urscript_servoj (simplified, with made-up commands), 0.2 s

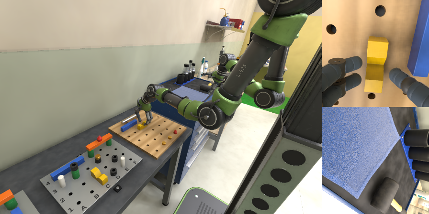R joints 31 -20 137 0 -108 -1, 382 -396 1094, 65 -37 -67, 58 -34 74, 126, tips 0 -75 146, 12 74 147, -12 74 147. L joints -15 7 82 -13 -51 -159, 564 106 910, 0 0 -100, 100 0 0, 32, tips 0 25 145, 12 -24 147, -12 -24 147. Torso joints 802. Base. Camera 80 728 1439, 45 -76 -47, -82 -56 11
right: servoj([0.5326, -0.3572, 2.3825, 0.0069, -1.8839, -0.0093])
right: rq_move(0)
right: set_thumb([0.000, -0.075, 0.146])
right: set_index([0.012, 0.074, 0.147])
right: set_middle([-0.012, 0.074, 0.147])
left: servoj([-0.2698, 0.1275, 1.4266, -0.2234, -0.8846, -2.7835])
left: rq_move(191)
left: set_thumb([0.000, 0.025, 0.145])
left: set_index([0.012, -0.024, 0.147])
left: set_middle([-0.012, -0.024, 0.147])
set_torso([0.802])
set_base([0.000, 0.000, 0.0000])

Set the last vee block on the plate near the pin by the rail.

left: servoj([-0.2706, 0.1337, 1.3520, -0.2381, -0.8172, -2.7618])
left: rq_move(190)
left: set_thumb([0.000, 0.024, 0.145])
set_base([0.000, 0.000, -0.0001])
